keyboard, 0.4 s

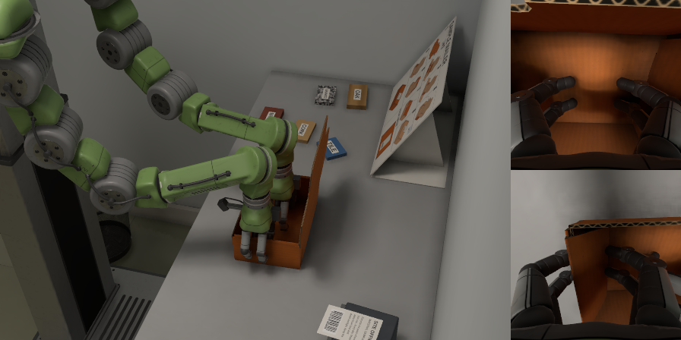R -42 1223 1156, 0 100 0, 24 0 97, 33, tips 18 -28 141, 18 21 139, -18 21 139, -18 -27 140. L 11 1247 1282, 1 100 -1, 23 1 97, 55, tips 18 35 135, 18 -36 135, -18 -36 136, -18 36 135. Base. Camera 1253, -3 65 76, 100 4 0

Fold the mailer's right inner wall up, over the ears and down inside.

R> x24 thumb 0 9 -13 index 0 -10 -17 middle 0 -10 -18 ring 0 10 -16 L> z12
